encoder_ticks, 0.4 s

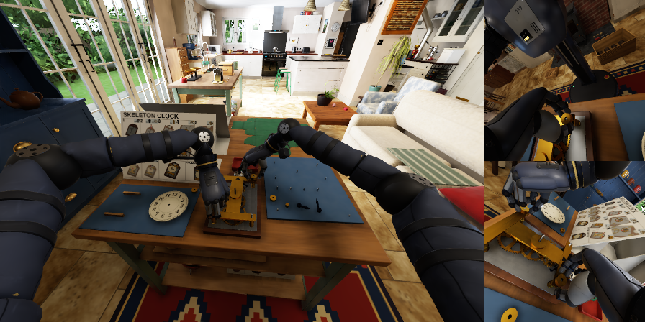R joints 83 20 -78 66 105 -69 -44, 612 -10 86, 0 -1 -100, 8 100 -1, 28, tips 15 25 125, 23 69 125, 6 68 125, -10 40 66, -22 39 60. L joints 96 34 -100 91 132 -90 -101, 441 118 84, 0 0 -100, 90 43 0, 16, tips 16 -31 124, 24 -62 125, 5 -63 125, -10 -42 56, -22 -42 51. Torso joints 575. Base. Camera 137 6 508, 80 5 -60, 6 -100 0
2996,2273,1164,2796,3241,1264,1548,28,15,25,125,23,69,125,6,68,125,-10,40,66,-22,39,60,3146,2435,910,3080,3550,1022,904,16,16,-31,124,24,-62,125,5,-63,125,-10,-42,56,-22,-42,51,575,0,0,2048

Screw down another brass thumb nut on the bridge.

2998,2173,1203,2600,3307,1080,1225,29,15,25,125,23,69,125,6,68,125,-10,40,66,-22,39,60,3136,2360,924,3040,3505,889,722,1,15,-48,118,23,-54,122,7,-56,122,-10,-43,55,-22,-41,51,575,0,0,2048
